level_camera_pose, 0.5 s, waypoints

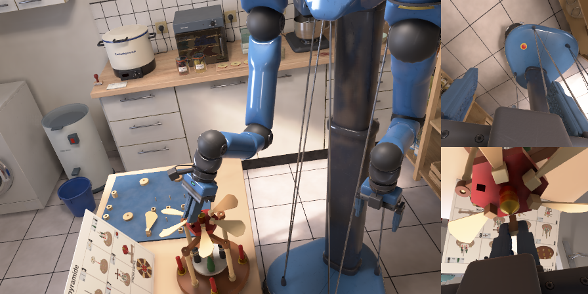R -187 730 726, -41 88 -24, 59 5 -81, 12. L 339 833 746, 0 100 0, -76 0 65, 94. Base. Camera 1008, -8 57 82, 99 14 0
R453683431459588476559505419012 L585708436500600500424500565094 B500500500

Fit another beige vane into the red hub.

R454683431458587473561505421000
